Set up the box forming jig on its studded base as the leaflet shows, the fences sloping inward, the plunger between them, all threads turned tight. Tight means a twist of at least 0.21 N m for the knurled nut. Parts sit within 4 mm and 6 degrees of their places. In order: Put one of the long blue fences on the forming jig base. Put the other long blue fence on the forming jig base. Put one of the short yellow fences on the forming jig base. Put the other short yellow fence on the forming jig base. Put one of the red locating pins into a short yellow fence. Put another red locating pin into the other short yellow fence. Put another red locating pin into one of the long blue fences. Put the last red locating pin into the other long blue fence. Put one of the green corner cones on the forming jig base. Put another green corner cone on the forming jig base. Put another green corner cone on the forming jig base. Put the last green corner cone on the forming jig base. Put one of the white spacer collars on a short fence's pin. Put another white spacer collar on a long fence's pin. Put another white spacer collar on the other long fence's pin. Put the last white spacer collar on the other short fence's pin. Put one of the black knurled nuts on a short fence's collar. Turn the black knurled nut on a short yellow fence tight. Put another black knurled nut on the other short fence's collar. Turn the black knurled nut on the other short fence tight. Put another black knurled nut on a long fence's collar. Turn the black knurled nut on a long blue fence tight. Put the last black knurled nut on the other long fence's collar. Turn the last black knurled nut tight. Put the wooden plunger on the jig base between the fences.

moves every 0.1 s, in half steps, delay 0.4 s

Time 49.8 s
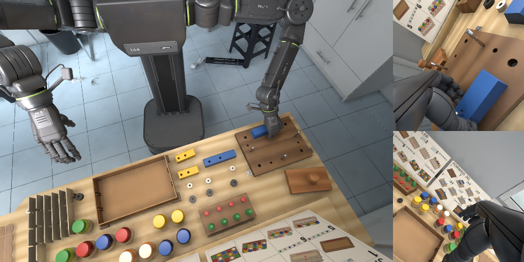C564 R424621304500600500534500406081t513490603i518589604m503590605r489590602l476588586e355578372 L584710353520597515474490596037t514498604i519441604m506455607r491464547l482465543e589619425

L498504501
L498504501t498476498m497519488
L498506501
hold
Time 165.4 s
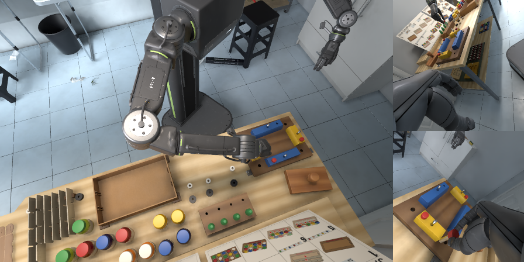C564 R559685322499600500591501542005t513527605i513552605m506538553r491536547l482535543e468622312 L651693436501600500544499590050t513492605i520429605m505430606r492466555l482467550e617617503

R581502599e608512517
R579512595499496498500e604520525
R572524587499496498500e597524531
R554538564e576526530
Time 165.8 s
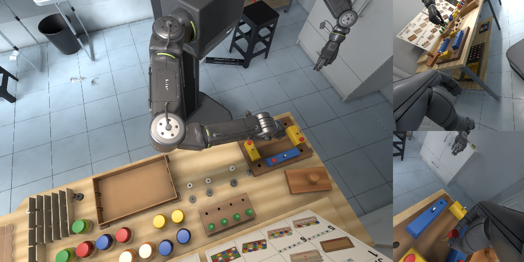C564 R575685340500600500590501544005t513527605i513552605m506538553r491536547l482535543e484625312 L651693436501600500544499590050t513492605i520429605m505430606r492466555l482467550e617617504

R533546541499498498500
R513534519
R502518508
R498504501t501511496i502489496r500501500
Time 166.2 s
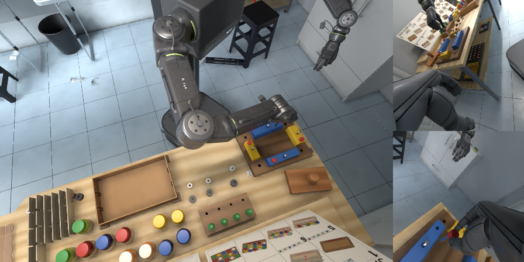C564 R590687357499600500589501546005t513527605i513552605m506538553r491536547l482535543e503627315 L651693436501600500544499590050t513492605i520429605m505430606r492466555l482467550e617617504

Rt500507498i501492498
Rt500506498i501494498m500500501r500500501l500500501
Rm500500502r500499502l501499501
hold
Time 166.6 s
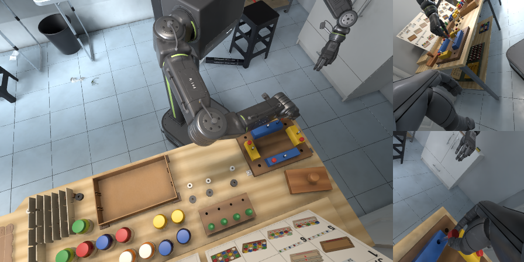C564 R594693362500600500588500547005t513527605i513552605m506538553r491536547l482535543e510631318 L651693436501600500544499590050t513492605i520429605m505430606r492466555l482467550e617617504

R496498499l501499501
R495498497
hold
hold
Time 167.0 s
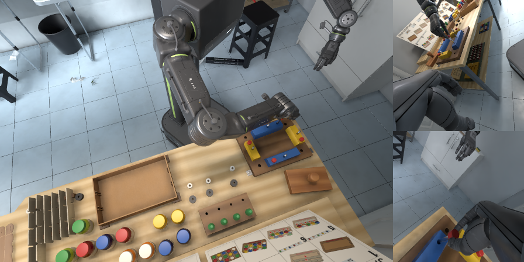C564 R594694362500600500588500547006t513526604i513552605m506537554r491536548l482535544e510631319 L651693436501600500544499590050t513492605i520429605m505430606r492466555l482467550e617617504

hold
hold
R496500501
hold
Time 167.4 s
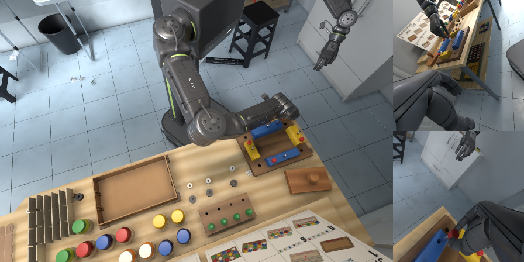C564 R594694362500600500588500547006t513527604i513552605m506537555r491535549l482534544e509631318 L651693436501600500544499590050t513492605i520429605m505430606r492466555l482467550e617617504

R496502501
R496502501
R496502501
R498502501
R498502501
R498502501
R498502501
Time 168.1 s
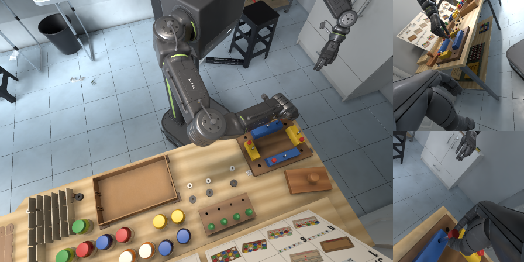C564 R594694362500600500588500547006t513527604i513552605m506537555r491535549l482534545e509631318 L651693436501600500544499590050t513492605i520429605m505430606r492466555l482467550e617617504

R498502501
R498502501
R496502501
R496504501
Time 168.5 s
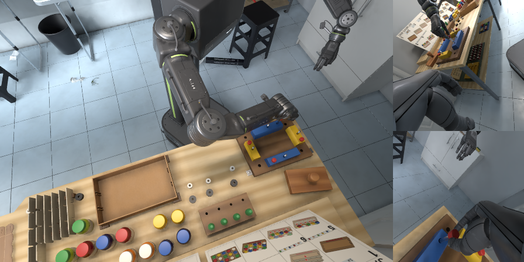C564 R594695362500600500588500547006t513527604i513552605m506537555r491535549l482534545e509632319 L651693436501600500544499590050t513492605i520429605m505430606r492466555l482467550e617617504

R496506499
R498510499
R498512499t502507499m500500501r500500501
R498512501
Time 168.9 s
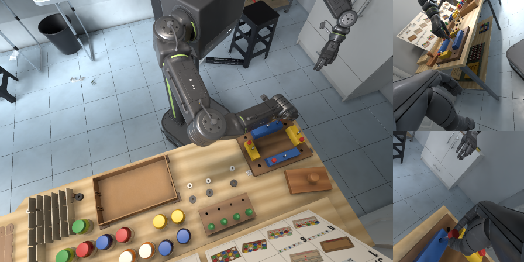C564 R594695362500600500588500547006t513527604i513552605m506537555r491535549l482534545e509632319 L651693436501600500544499590050t513492605i520429605m505430606r492466555l482467550e617617504

R498512501
R498512499501500498500
R498512499
R498512499
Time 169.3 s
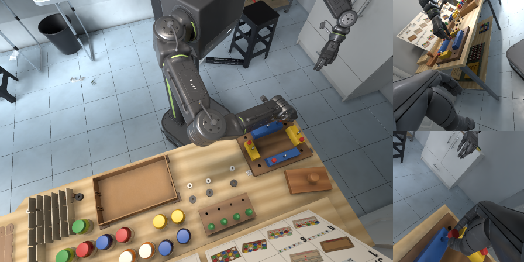C564 R594697362500600500588500547006t513526605i513552605m506537555r491535549l482534545e509633319 L651693436501600500544499590050t513492605i520429605m505430606r492466555l482467550e617617504

R498512501t499506498
R498512501
R498512501
R498512501
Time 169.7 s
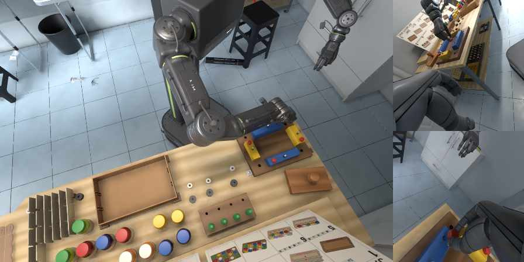C564 R594700362501600500588499547006t514527605i513552605m506537556r492535550l482534545e509634319 L651693436501600500544499590050t513492605i520429605m505430606r492466555l482467550e617617504

R498512501
R498512499
R498512499
R498510501
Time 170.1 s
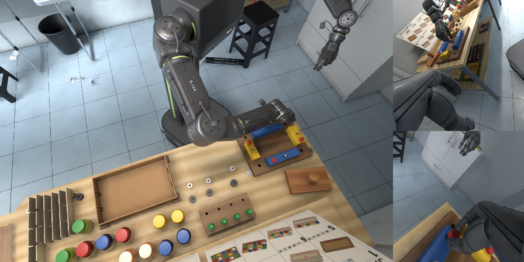C564 R594702362501600500588499547006t513526605i513552605m506537556r492535550l482534545e509636320 L651693436501600500544499590050t513492605i520429605m505430606r492466555l482467550e617617504

R498510501
hold
hold
R498498501t501509498i501491498r500500499
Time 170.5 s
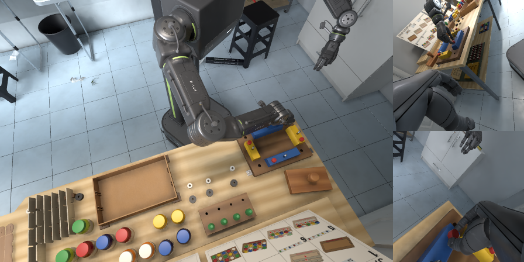C564 R594705362501600500588499547006t513526605i513552605m506537556r492535550l482534545e509637320 L651693436501600500544499590050t513492605i520429605m505430606r492466555l482467550e617617504

Rm500500499
Rr500501499l500501499
hold
hold
hold
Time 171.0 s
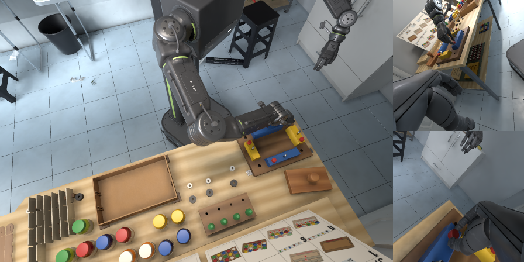C564 R594705362501600500588499547006t513527604i513552605m506537556r492535550l482534545e510638321 L651693436501600500544499590050t513492605i520429605m505430606r492466555l482467550e617617504

R496500499t501505499i501495499
Rt500501500i500499500
Rt500499500i500501500
Rt500498500i500501500
Rt500498500i500502500
Rt500497500i500503500
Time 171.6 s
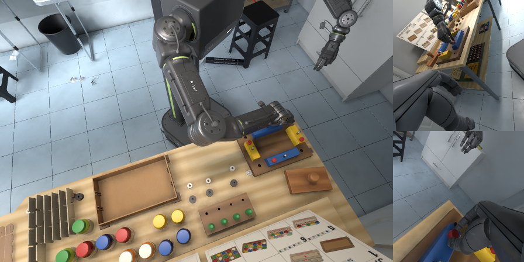C564 R594705362501600500588499547006t513526605i513552606m506537555r492536549l482535544e509638321 L651693436501600500544499590050t513492605i520429605m505430606r492466555l482467550e617617504

Rt500492499i500508499m500500502r500500502l500500501
Rt500491499i500509499m500499504r500500503
Rt500492499i500506499m500500504r500498504l501498503
Rt500498500i500501500m500500505r500499503l500499503
R498490501t500501500
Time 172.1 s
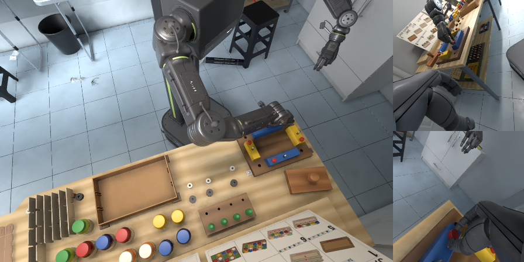C564 R594705362501600500588499547009t513524605i513554606m506537555r492536549l482535544e509638321 L651693436501600500544499590050t513492605i520429605m505430606r492466555l482467550e617617504

R498472499500502500500t500502501r500500502l500500501
R489454488500506500500i500499500l500500501
R473442466500514500500t500501500m500500501l500500501
R453444440500522500500t500501500r500500501l500500501
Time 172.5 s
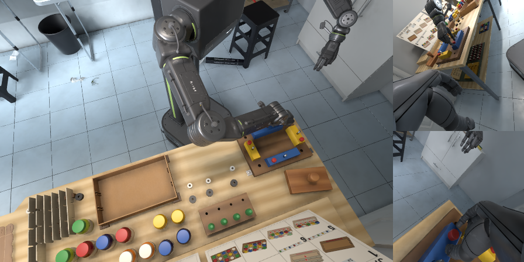C564 R594705362501600500588499547022t513516604i513562605m506537559r492534553l482533547e509638321 L651693436501600500544499590050t513492605i520429605m505430606r492466555l482467550e617617504

R435460416500526500500l500500501
R422478400500528500500r500499501
R418490393500528500500e397474477
R416496392501528502500l501499501
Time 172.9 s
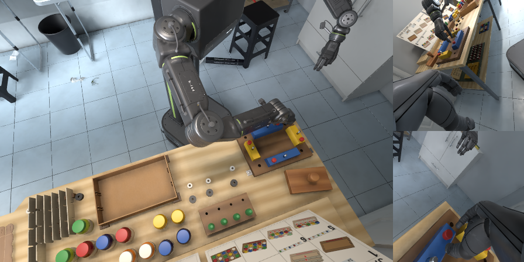C564 R592699359501600500590499543019t513517605i513561605m506537562r492534554l482534548e506634318 L651693436501600500544500590050t513492605i520429605m505430606r492466555l482467550e617617504

R416498392501526502500
R418500393501526502500
R418500393500524500500
R418500391500524500500
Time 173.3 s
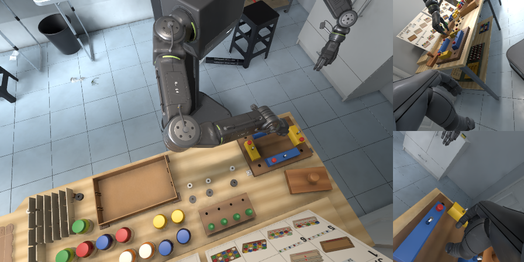C564 R580694343501600500596499528018t513518605i513561605m506537562r492534555l482534549e489630313 L651692436501600500544499590050t513492605i520429605m505430606r492466555l482467550e617617504

R416500392500524500500
R416502392501526502500
R418500393499526502500
R418500393498526501500e450484513
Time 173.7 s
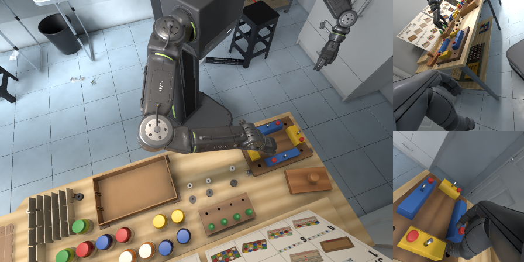C564 R566693324501600500599499512018t513518605i513561605m506537562r492533556l482533550e472626312 L651693436501600500544499590050t513492605i520429605m505430606r492466555l482467550e617617504

R418500393498526501500e459480511
R418500391500526500500e466486511
R418500391500526500500
R416500392500524500500
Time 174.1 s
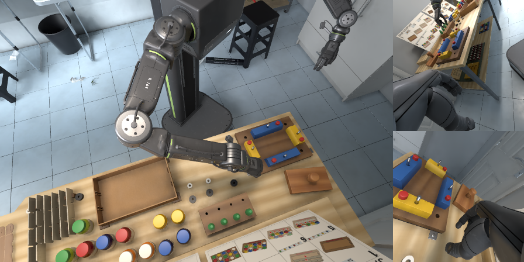C564 R551694304500600501600500496018t513518605i513561605m506537562r492533556l482533550e459624315 L651692436501600500544499590050t513492605i520429605m505430606r492466555l482467550e617617503

R418500393498524501500
R419498395498524501500
R425500404499524502500
R435498416498522501500
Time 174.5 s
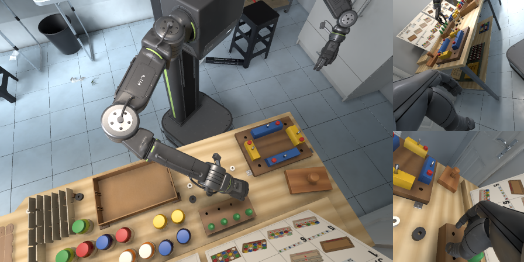C564 R536694284501600501598500480018t513518605i513561605m506537562r492533556l482533550e451621317 L651692436501600500544499590050t513492605i520429605m505430606r492466555l482467550e617617503

R447500433498516501500
R463500454498512501500
R481500476
R492498492
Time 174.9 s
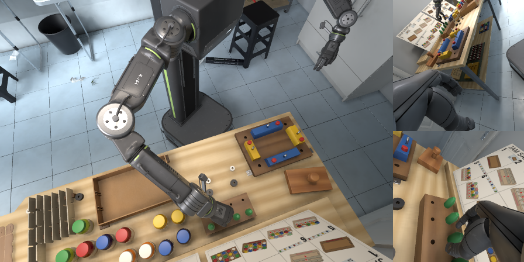C564 R522694266500600500594500466018t513518605i513561605m506537562r492533556l482533550e449621318 L651692436501600500544499590050t513492605i520429605m505430606r492466555l482467550e617617503

hold
hold
hold
hold
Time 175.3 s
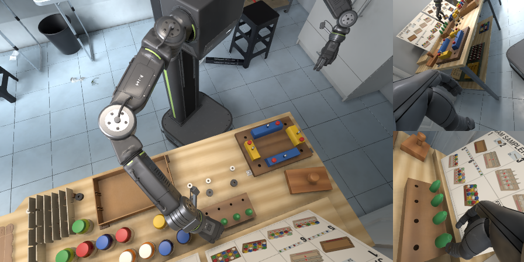C564 R515694256500600500591500458018t513518605i513561605m506537562r492533556l482533550e450622318 L651692435501600500544499590050t513492605i520429605m505430606r492466555l482467550e617617503

hold
R501498504
hold
hold
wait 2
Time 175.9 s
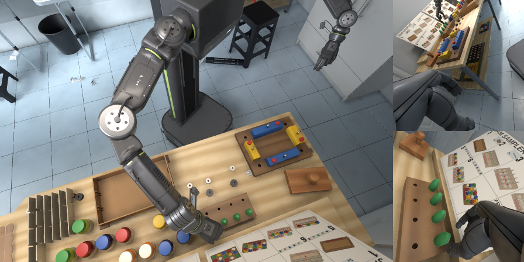C564 R515694255500600500591500458018t513518605i513561605m506537562r492533556l482533550e450622318 L651692435501600500544499590050t513492605i520429605m505430606r492466555l482467550e617617503

Rt500495501i500506502m499500507
Rt500485501i503517501m498508525
Rt500477500i503521500m498530539
Rt500477498i506520498m500548533
Ri505513498m501542517
Rm502526503
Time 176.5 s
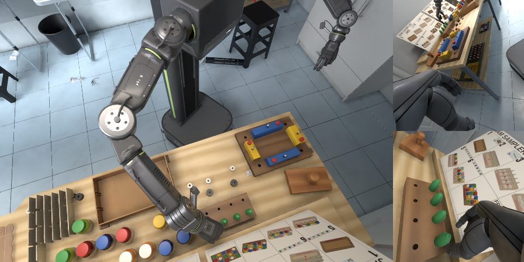C564 R515694256500600500591500458023t513515605i513565606m505536567r492533556l482533550e450622318 L651692435501600500544499590050t513492605i520429605m505430606r492466555l482467550e617617503

hold
hold
Rt500504501i500499501m500500499
R501500502500502500500t500510501i500493501m500493500
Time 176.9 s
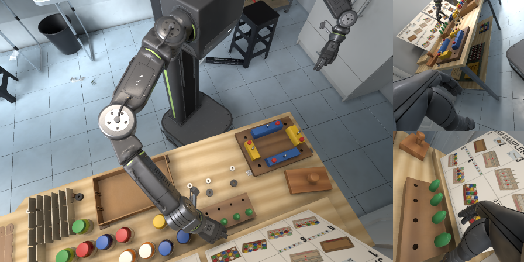C564 R515694256500600500591500458081t513491604i519588605m504583606r492533556l482533550e450622318 L651692435501600500544499590050t513492605i520429605m505430606r492466555l482467550e617617503

R501500502500504500500t500515501i500488501m500488500
Rt500512500i500488500m500487500
R498500501500504500500t500511500i500490500m500488500
Rt500512500i500490500m500488500
R499500502500504500500t500507500i500489500m500488500
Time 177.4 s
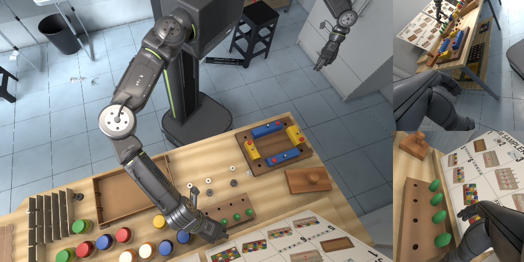C564 R515694256500600500591500458074t513497605i520583606m505585605r492533556l482533550e450622318 L651692435501600500544499590050t513492605i520429605m505430606r492466555l482467550e617617503

Rt500505500i500497500m500495500
R499498502500502500500t500503500i500496500m500496500
R498498501500504500500t500504499i500498499
R500502500500512500500t500501500
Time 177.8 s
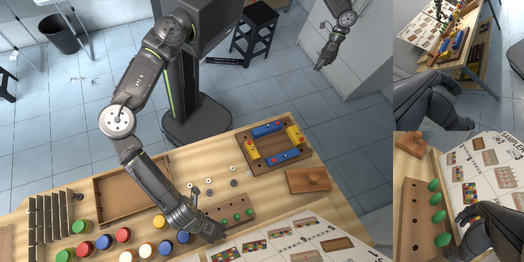C564 R515694256500600500590500455044t513512605i520569606m505569605r492533556l482533550e450622318 L651692435501600500544499590050t513492605i520429605m505430606r492466555l482467550e617617503

R501506502500520500500t500502500i500497500m500498500
R501510502500528500500t500499500i500500501m501500500
R499514502500532500500m501500500
R501528502500524500500i500501500m500501500
